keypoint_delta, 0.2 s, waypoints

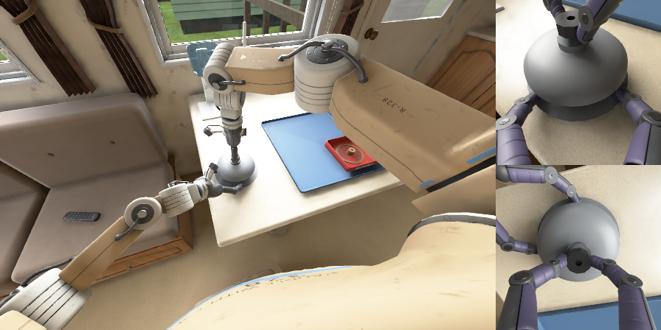R -44 458 405, 0 100 0, -7 0 100, 24, tips 0 -20 145, 0 21 145. L -75 525 356, 43 60 67, 84 2 -55, 102, tips 0 60 146, 0 -59 146. Base. Head -22 51. Camera 1280, 0 78 63, 100 0 0

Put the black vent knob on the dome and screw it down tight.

R500499501505500504496501494t500498500i500501500 L498508500497501500503507494t500498500i500503501
